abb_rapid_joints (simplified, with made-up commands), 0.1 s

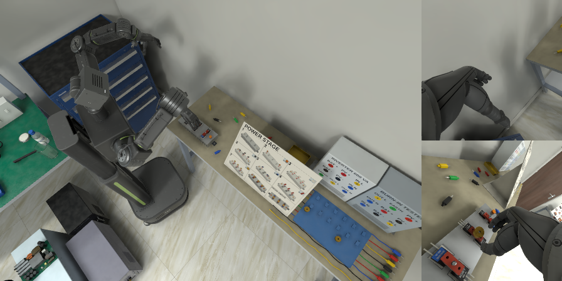R joints 127 3 -136 114 103 -75 161, 429 -94 95, 0 0 -100, 33 -94 0, 35, tips 12 16 104, 18 63 105, 3 63 105, -11 63 102, -23 65 91. L joints 147 78 -117 119 90 -81 40, 448 332 312, 0 0 -100, -100 0 0, 81, tips 13 10 103, 18 -89 104, 3 -90 105, -11 -90 102, -24 -88 86. Torso joints 674. Base. Camera 174 -779 1211, 21 42 -88, 83 -56 -7
T_ROB_R: MoveAbsJ [127.1,2.6,-136.4,114.0,102.5,-75.2,161.3], v10, fine, tool0;
T_ROB_R: g_MoveTo 34.5;
T_ROB_R: Set_thumb [12.2,15.7,104.4];
T_ROB_R: Set_index [17.5,63.1,105.2];
T_ROB_R: Set_middle [3.0,62.6,105.3];
T_ROB_R: Set_ring [-10.8,63.2,102.5];
T_ROB_R: Set_little [-23.2,65.1,91.5];
T_ROB_L: MoveAbsJ [146.9,77.8,-117.4,118.7,89.9,-81.1,39.9], v10, fine, tool0;
T_ROB_L: g_MoveTo 80.6;
T_ROB_L: Set_thumb [12.6,10.4,103.3];
T_ROB_L: Set_index [17.7,-89.1,104.2];
T_ROB_L: Set_middle [3.4,-89.5,105.2];
T_ROB_L: Set_ring [-10.5,-90.1,102.1];
T_ROB_L: Set_little [-23.7,-87.9,85.7];
Set_torso [674.2];
Set_base [0.0,0.0,0.0];

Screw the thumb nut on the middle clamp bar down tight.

T_ROB_R: MoveAbsJ [128.9,2.6,-134.8,120.0,103.4,-75.0,166.2], v300, fine, tool0;
T_ROB_R: Set_thumb [12.2,15.6,104.4];
T_ROB_R: Set_index [17.4,63.0,104.8];
T_ROB_R: Set_middle [3.0,62.8,105.4];
T_ROB_R: Set_ring [-10.7,62.5,102.4];
T_ROB_R: Set_little [-23.1,65.0,91.3];
Set_base [-0.1,0.0,0.0];
